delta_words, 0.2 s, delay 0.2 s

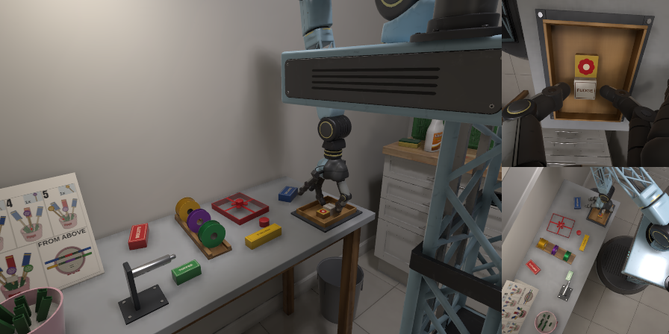R 261 503 952, -1 100 -1, -58 0 82, 46, tips 0 -36 176, 30 122 160, 0 33 178, -30 122 159. Camera 546, -2 34 94, 100 5 0

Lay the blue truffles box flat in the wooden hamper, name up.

R up 14 open 10t500494500i500502498m500507500r500503498
